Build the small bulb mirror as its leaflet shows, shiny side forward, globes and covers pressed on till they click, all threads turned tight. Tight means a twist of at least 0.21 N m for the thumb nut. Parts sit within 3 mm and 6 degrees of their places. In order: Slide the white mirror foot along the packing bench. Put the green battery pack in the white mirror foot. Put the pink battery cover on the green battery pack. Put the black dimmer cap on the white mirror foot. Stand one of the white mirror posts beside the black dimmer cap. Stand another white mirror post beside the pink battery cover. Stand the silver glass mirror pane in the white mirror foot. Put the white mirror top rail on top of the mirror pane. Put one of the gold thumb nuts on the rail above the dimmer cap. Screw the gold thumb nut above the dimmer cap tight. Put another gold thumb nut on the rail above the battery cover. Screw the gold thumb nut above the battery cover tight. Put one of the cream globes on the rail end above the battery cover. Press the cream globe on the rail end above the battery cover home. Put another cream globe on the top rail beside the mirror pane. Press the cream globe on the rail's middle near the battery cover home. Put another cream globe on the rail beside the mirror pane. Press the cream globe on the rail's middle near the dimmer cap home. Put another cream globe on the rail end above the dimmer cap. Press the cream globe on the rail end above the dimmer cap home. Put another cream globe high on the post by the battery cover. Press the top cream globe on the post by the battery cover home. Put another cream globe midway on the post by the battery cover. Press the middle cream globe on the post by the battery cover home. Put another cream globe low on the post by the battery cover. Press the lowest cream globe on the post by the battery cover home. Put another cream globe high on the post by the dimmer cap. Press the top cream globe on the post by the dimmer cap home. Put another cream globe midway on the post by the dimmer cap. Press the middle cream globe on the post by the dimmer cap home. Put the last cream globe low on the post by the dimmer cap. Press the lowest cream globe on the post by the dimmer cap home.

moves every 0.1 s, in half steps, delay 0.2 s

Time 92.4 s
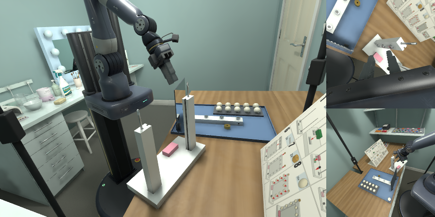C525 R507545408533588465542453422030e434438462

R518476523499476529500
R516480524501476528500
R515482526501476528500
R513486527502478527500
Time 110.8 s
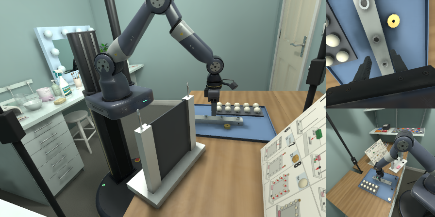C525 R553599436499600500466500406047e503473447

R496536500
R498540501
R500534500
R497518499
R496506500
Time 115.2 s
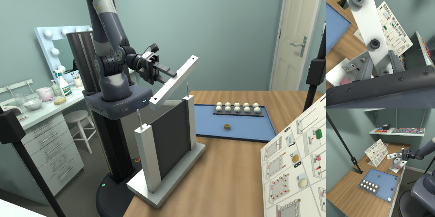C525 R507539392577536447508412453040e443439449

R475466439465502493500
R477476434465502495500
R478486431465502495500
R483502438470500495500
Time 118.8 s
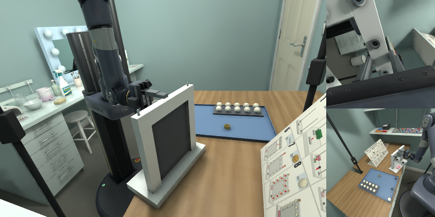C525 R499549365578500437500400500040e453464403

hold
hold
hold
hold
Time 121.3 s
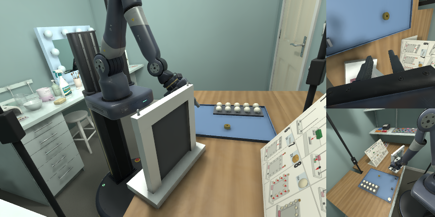C525 R527581413553581476582444490039e473452438

R569536537510498535500
R570538534512500534500
R571540525516502533500
R569540511517508530500
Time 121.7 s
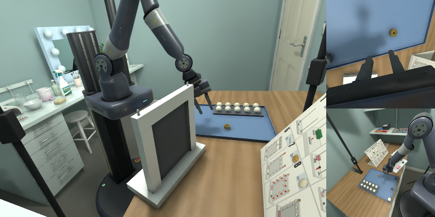C525 R542589421531594484594467490039e485457443

R569542500516512528500
R559540486514512524500
R544532475514512518500
R526522474511510511500
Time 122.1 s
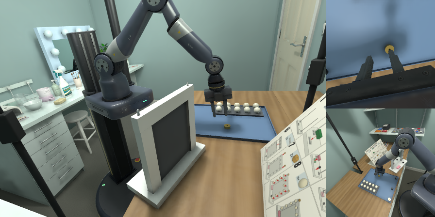C525 R558598423508600494598491481039e500472443

R509508485504504505500
R502500495501502502500
hold
hold
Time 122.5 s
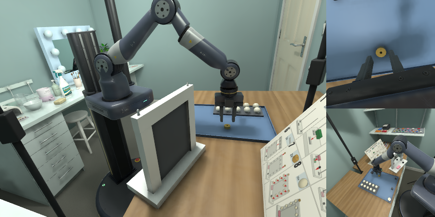C525 R563602419499600500597501476039e507483438

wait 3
R496496500
hold
R496498500
hold
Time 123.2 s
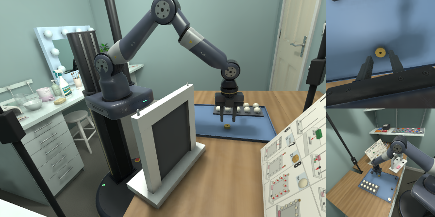C525 R563602419499600500597501475039e507483438

hold
R498516501
R500536500501500497500
R500540500
R497534499
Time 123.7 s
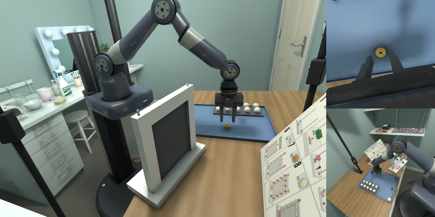C525 R563604419499600500597501475039e507484438

R498518501
R498506501
hold
R497498499500500500461
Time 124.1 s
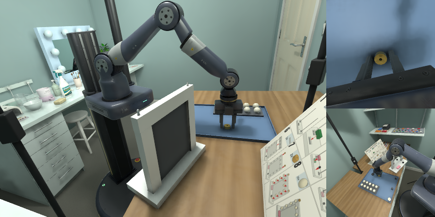C525 R563611419500600500597500475039e510489437

hold
hold
hold
hold
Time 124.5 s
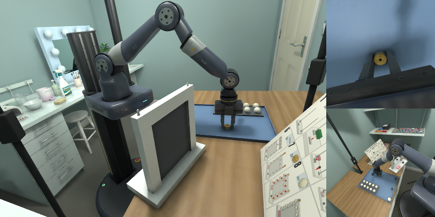C525 R563611419500600500597500475027e510489437

hold
R496468502
R494438500
R482426503
R465428504501500502500
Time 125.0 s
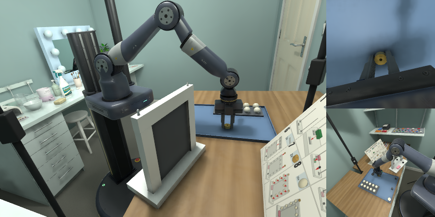C525 R563609419500600500597500475026e509487437

R445426503502500506500
R432424502503498507500
R424422499503498507500
R422426493504498509500
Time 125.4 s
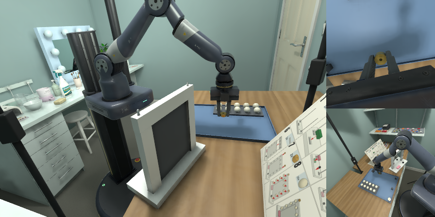C525 R557593420499600501597501475026e501474439

R424428488506498508500
R424428484505500507500
R422430478502502506500
R423432471502504504500
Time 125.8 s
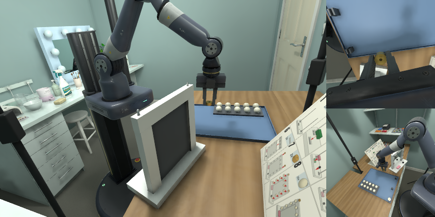C525 R540577418493600504597507477026e487460440

R425434466503506501500
R426436461503508501500
R425438455501510502500
R428442452501512502500
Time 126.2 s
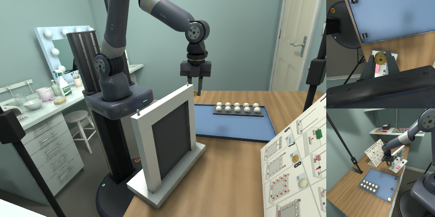C525 R524562412492599506596509474026e472450441

R430446446500514500500
R433448441499514498500
R437452435499514498500
R440454432499516498500
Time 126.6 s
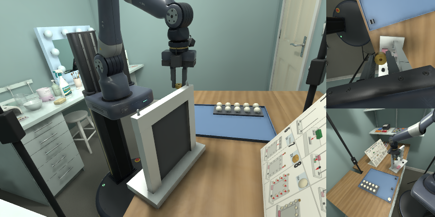C525 R509549401492599507593510466026e458444442

R440458427500516500500
R442462422498514501500
R445468419498514501500
R450472415497514499500
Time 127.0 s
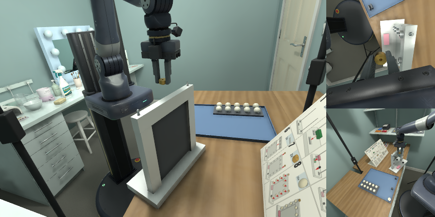C525 R495539387495600508589508455026e450442441

R456476408497514497500
R462482407495514498500
R470492406492514497500
R480498409490514496500
